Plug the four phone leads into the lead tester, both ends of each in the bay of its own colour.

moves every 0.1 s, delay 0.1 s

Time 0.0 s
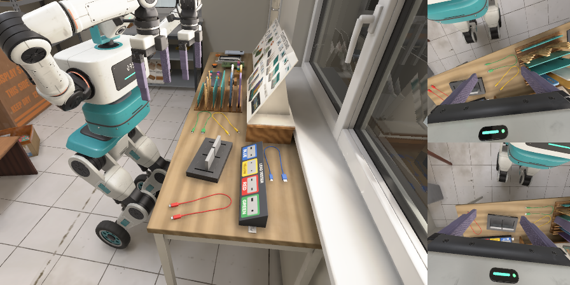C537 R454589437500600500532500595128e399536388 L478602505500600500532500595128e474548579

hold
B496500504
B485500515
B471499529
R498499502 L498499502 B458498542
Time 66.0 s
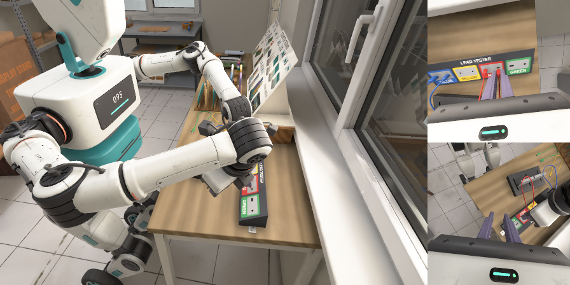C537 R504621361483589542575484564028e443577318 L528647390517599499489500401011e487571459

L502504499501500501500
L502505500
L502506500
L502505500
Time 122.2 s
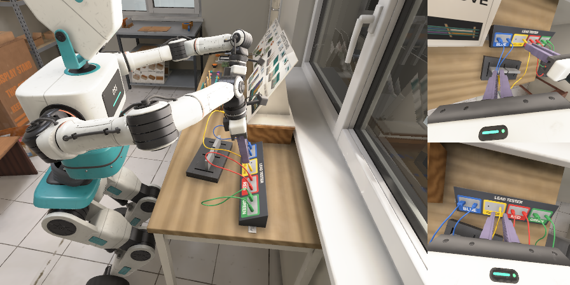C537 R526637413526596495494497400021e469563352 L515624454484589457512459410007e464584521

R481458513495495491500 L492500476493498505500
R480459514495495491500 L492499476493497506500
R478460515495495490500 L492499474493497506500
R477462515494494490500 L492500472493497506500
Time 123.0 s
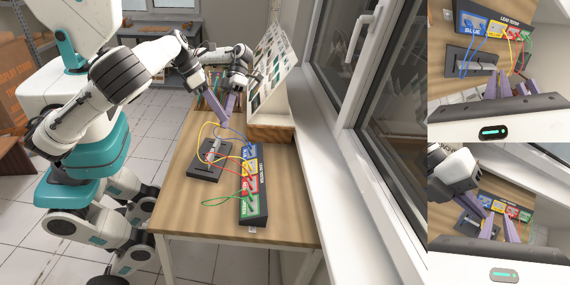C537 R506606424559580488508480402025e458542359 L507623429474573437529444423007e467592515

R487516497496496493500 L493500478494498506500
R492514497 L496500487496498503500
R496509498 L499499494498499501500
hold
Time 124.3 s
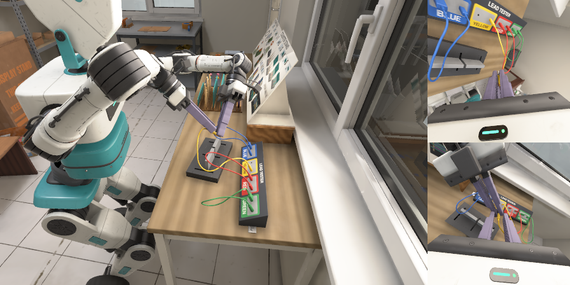C537 R500619421567573489511475404025e459544358 L505623420471566430535440428007e467595513

R501505499
hold
R500500500
R499500500500500500475
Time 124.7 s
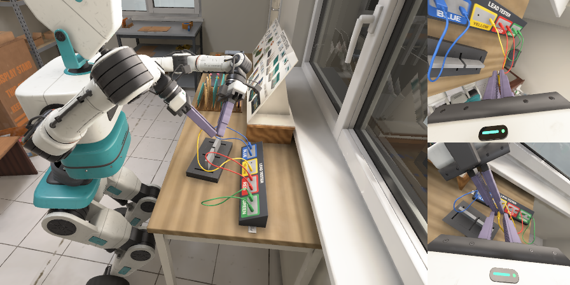C537 R500620421568573489511475404025e460545358 L505623420471566430535440428007e467595513

hold
hold
hold
hold
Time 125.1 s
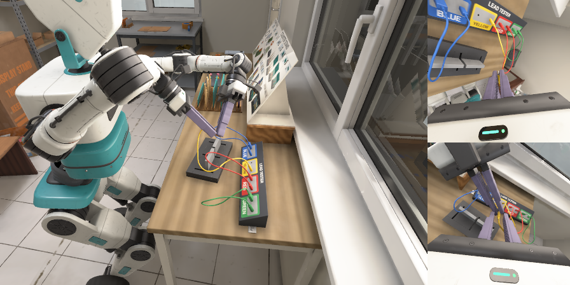C537 R500620421568573489512475404008e460545358 L505623420471566430535440428007e467595513

hold
L500500500500500500518
hold
hold
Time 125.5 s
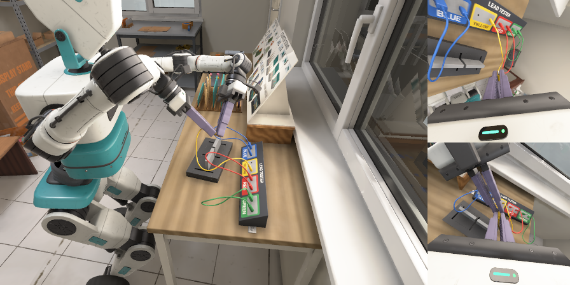C537 R500620421568573489511475404007e460545358 L505623420471565430535440428022e467595513

hold
L500500501
R499500500 L502498506
R498500500501501501500 L505494514
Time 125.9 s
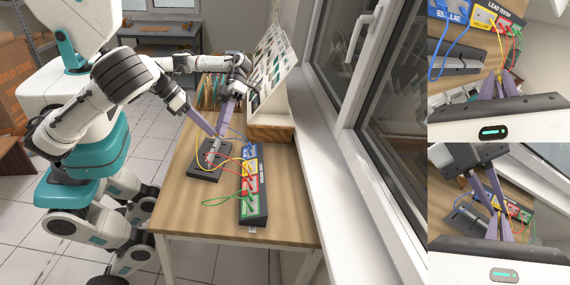C537 R500621421568573489511475404007e460545358 L505622422471566430535440428025e467595514

R499501499503503506500 L508490525
R503503499505506511500 L511488532
R513507500506507513500 L510490532
R523510501506507514500e508514494 L507492528
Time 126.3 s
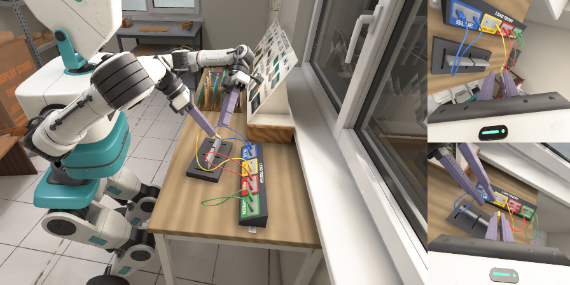C537 R502622421556582489507482402007e461548355 L509618434471566430535440428025e466592518

R530515501507507514500e511518498 L504496524
R535518501507507513500e514522502 L501498520
R538523501507508513500 L500500517
R538527501506507513500 L500501515
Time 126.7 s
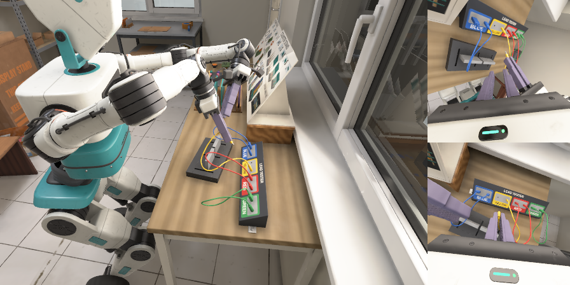C537 R517630421535593492498493400007e468557356 L510617444471565430535440429025e464592523

R534530501506507512500 L500501516
R528531501506506511500 L500499516
R518525500504504507500 L500498513
R510517500502502502500 L501498509
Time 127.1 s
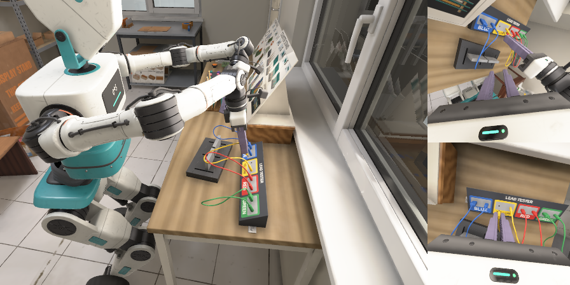C537 R529643421517598498489500401007e474570362 L510617450471565430535440429025e463592526

R504508501 L500499505
R501502500500500500500
hold
hold
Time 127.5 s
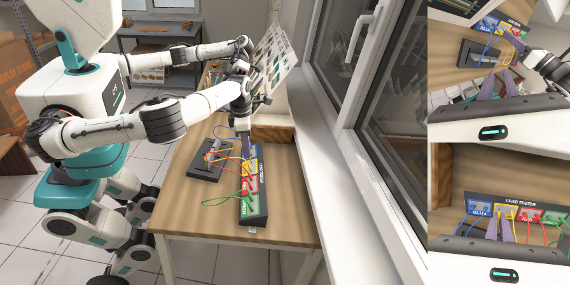C537 R530645421517598498489500401007e474571363 L510616451471566430535440428025e463591526

hold
hold
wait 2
R500501500500500501500
R501503500
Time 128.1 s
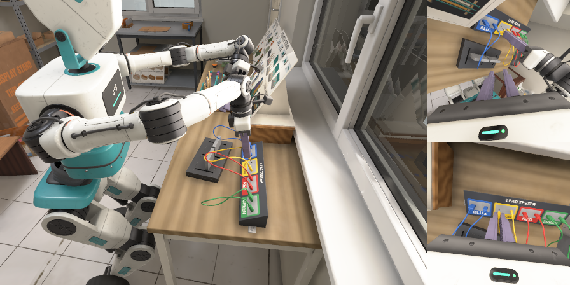C537 R530645421517599498489500401007e474571363 L510616451471566430535440428025e463591526

R501504500501500501500
R502505500
R503507499
R504509499
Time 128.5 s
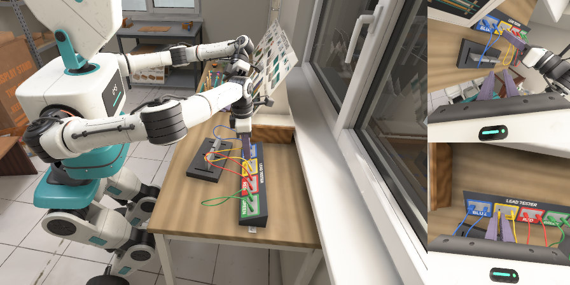C537 R531647421516599499489501401007e475573363 L510616451471566430535440428025e463591526

R505510500
R505511499
R505511499
R506513499
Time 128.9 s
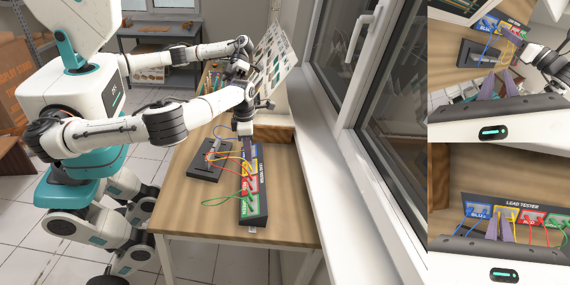C537 R532649421516599499489501401007e475574364 L510616451471566430535440428025e463591526

R505512499
hold
L502501500
hold
hold
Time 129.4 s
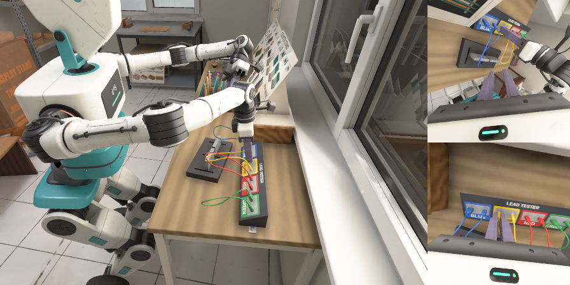C537 R532650421516599499489501401007e475575364 L510616451471566430535440428025e463591526

R502505500
R500501500500500500514
hold
hold
hold
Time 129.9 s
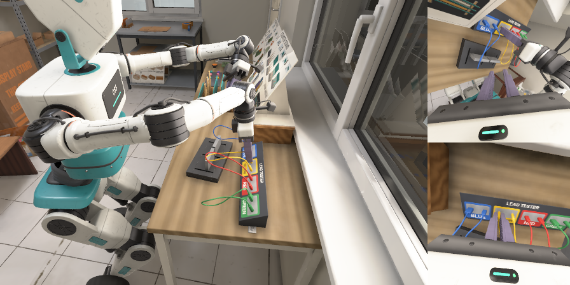C537 R532650421516599499489501401007e475575364 L510616451471566430535440428025e463591526

R500500500
hold
R499498500
R497493500
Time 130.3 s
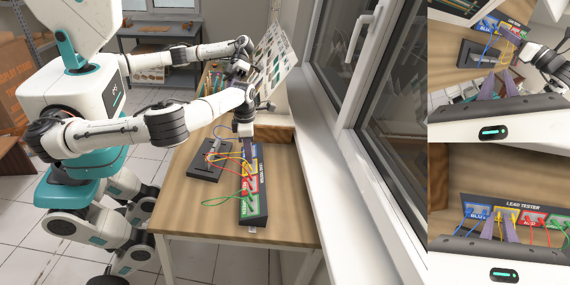C537 R532650421516599499489501401021e475574364 L510616451471566430535440428025e463591526

R493485500
R485472500
R478461499
R472457496
